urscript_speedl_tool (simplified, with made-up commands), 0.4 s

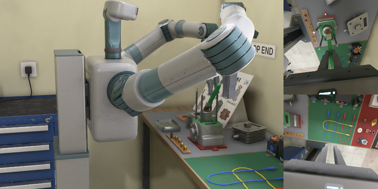R 286 260 1242, 0 100 0, 22 0 -97, 24. L 305 322 1602, 7 95 -30, 97 0 23, 17. Base. Camera 1428, 0 21 98, 100 0 0

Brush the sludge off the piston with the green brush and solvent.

right: speedl(in_tool([0.000, 0.002, 0.001, 0.00, 0.00, 0.00]), a=5)
right: rq_move(207)
left: speedl(in_tool([-0.047, -0.014, 0.015, 0.00, 0.00, 0.00]), a=5)
left: rq_move(254)
set_base([0.000, 0.000, 0.000])
